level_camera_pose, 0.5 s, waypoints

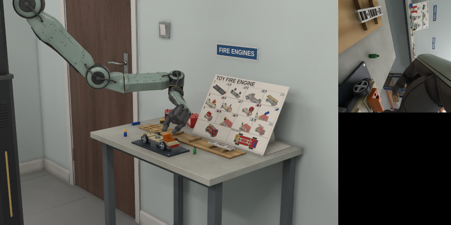R 2 554 1959, -51 71 -49, 65 -5 -76, 23, tips 20 27 148, 20 85 150, 8 52 89, -13 48 80. Base. Camera 648, 0 24 97, 100 0 0
R501639740449571451565495424023t500500500i500500500m500500500r500500500 B500500500

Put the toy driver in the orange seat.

R499636741449570450567495426020t499503500i500496500r500501500
